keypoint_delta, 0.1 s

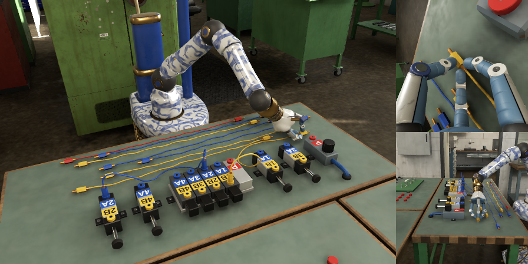R 364 685 1070, 68 69 25, -65 72 -25, 13, tips 0 -18 147, 11 5 146, -12 4 146. Base. Camera 701, -2 53 85, 100 3 0

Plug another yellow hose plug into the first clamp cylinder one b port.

R501502500491509497508491504t500501500i490498495m510499495 B500500500
